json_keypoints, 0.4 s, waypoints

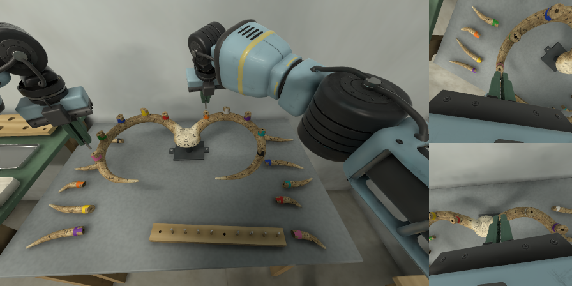R 716 30 222, 40 8 -91, 20 -98 0, 4. L 513 331 231, 0 0 -100, 45 -89 0, 4. Base. Head 0 46. Camera 201 0 535, 70 0 -72, 0 -100 0
{"right": {"points": [667.7, 20.0, 331.6, 713.2, 41.7, 222.0, 718.0, 17.9, 222.0]}, "left": {"points": [512.9, 330.9, 350.7, 518.8, 319.8, 230.8, 507.9, 341.5, 230.7]}, "base": [0.0, 0.0, 0.000], "head": [-0.002, 0.798]}

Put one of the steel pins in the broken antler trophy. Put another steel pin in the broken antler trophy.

{"right": {"points": [668.3, 20.0, 321.6, 714.2, 39.5, 212.0, 718.2, 19.9, 212.0]}, "left": {"points": [512.5, 330.6, 339.9, 517.5, 321.4, 219.9, 508.5, 339.3, 219.8]}}
